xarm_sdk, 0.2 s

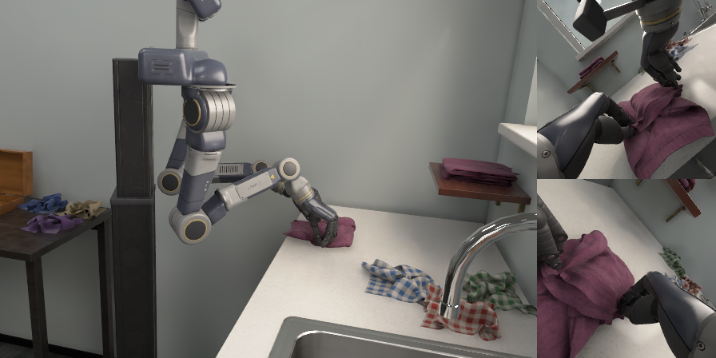R 416 -137 926, 1 -6 -100, 97 -25 2, 0, tips 15 40 125, 22 53 126, 4 51 126, -12 47 121, -28 49 109. L 433 9 939, 40 -30 -86, -69 52 -50, 0, tips 15 -39 126, 22 -53 127, 5 -53 126, -13 -47 122, -28 -49 110. Base. Camera 12 -1367 1442, 18 95 -25, 98 -18 5
right.set_servo_cartesian([415.7, -136.9, 926.4, 178.9, 3.0, 75.5])
right.set_gripper_position(0)
right.move_thumb(14.8, 40.0, 125.0)
right.move_index(21.9, 52.8, 126.4)
right.move_middle(4.0, 50.8, 125.6)
right.move_ring(-12.3, 47.2, 121.5)
right.move_little(-27.9, 49.1, 109.3)
left.set_servo_cartesian([432.8, 8.7, 939.5, -149.7, -0.2, -126.7])
left.set_gripper_position(0)
left.move_thumb(15.1, -38.8, 125.9)
left.move_index(21.6, -53.3, 126.5)
left.move_middle(5.0, -52.8, 126.4)
left.move_ring(-12.9, -47.2, 121.8)
left.move_little(-27.7, -49.2, 109.5)
base.move(0.0, 0.0, 0.0)

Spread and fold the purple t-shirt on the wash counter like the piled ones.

right.set_servo_cartesian([415.8, -137.4, 923.0, 179.2, 3.2, 75.5])
right.move_thumb(21.2, 81.5, 100.6)
right.move_index(18.0, 26.7, 114.0)
right.move_middle(4.8, 39.3, 119.4)
right.move_ring(-12.3, 47.1, 121.5)
left.set_servo_cartesian([433.8, 8.2, 938.5, -149.8, -0.2, -126.7])
left.move_thumb(20.9, -83.5, 100.9)
left.move_index(18.5, -27.1, 113.5)
left.move_middle(5.0, -39.2, 119.1)
left.move_ring(-12.9, -47.9, 121.6)
left.move_little(-27.6, -49.6, 109.5)
base.move(-0.1, 0.0, 0.0)
